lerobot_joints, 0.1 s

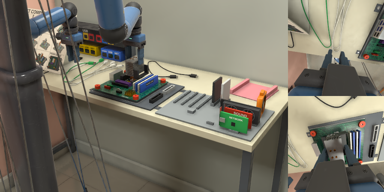R joints -24 11 86 0 -96 24, 471 -37 939, 1 1 -100, 0 -100 -1, 55. L joints 2 -14 112 0 -98 -2, 349 225 934, 0 0 -100, 0 -100 0, 26. Torso joints 845. Base. Camera -798 -1001 1489, 74 53 -42, 58 -82 -3
{"right_j1.pos": -24.5, "right_j2.pos": 11.3, "right_j3.pos": 85.6, "right_j4.pos": 0.2, "right_j5.pos": -96.2, "right_j6.pos": 24.3, "right_grip.pos": 58, "left_j1.pos": 2.1, "left_j2.pos": -13.8, "left_j3.pos": 112.2, "left_j4.pos": 0.1, "left_j5.pos": -98.4, "left_j6.pos": -2.1, "left_grip.pos": 28, "t1.pos": 845.0, "forward.pos": 0.0, "left.pos": 0.0, "turn_left.pos": 0.0}

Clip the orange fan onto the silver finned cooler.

{"right_j1.pos": -24.4, "right_j2.pos": 11.1, "right_j3.pos": 89.0, "right_j4.pos": 0.2, "right_j5.pos": -99.3, "right_j6.pos": 24.2, "right_grip.pos": 58, "left_j1.pos": 2.0, "left_j2.pos": -13.9, "left_j3.pos": 112.3, "left_j4.pos": 0.1, "left_j5.pos": -98.4, "left_j6.pos": -2.1, "left_grip.pos": 28, "t1.pos": 845.0, "forward.pos": -0.1, "left.pos": 0.1, "turn_left.pos": 0.0}
